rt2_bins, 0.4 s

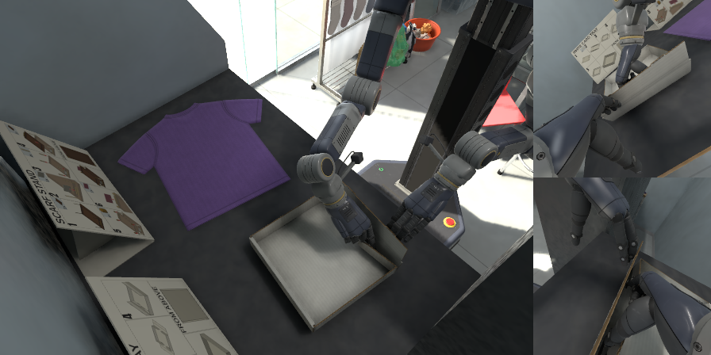R 502 102 792, -21 1 -98, 6 100 0, 69, tips 14 -7 123, 14 109 122, 6 44 75, -10 40 66, -21 39 60. L 414 176 835, 18 0 -98, -98 6 -18, 96, tips 15 12 123, 21 -108 123, 5 -109 125, -12 -107 122, -28 -104 103. Base. Camera 970 356 1738, -34 -47 -82, -77 64 -4

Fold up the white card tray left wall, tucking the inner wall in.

0 140 114 163 127 116 125 66 129 125 128 128 124 130 128 128 128 128 128 128 128 128 128 130 128 129 128 132 128 0 128 128 128 128 129 129 127 129 128 128 128 128 128 128 128 128 128 128
